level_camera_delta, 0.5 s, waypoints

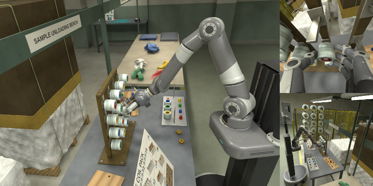R -126 696 1001, -80 59 -5, 14 26 96, 52, tips 0 -38 176, 30 35 178, 0 37 178, -30 35 178. Base. Camera 902, -3 50 87, 100 5 0

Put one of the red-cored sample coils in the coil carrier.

R506492499500499496482t500521493i500491498m500489497r500491498 B500500500
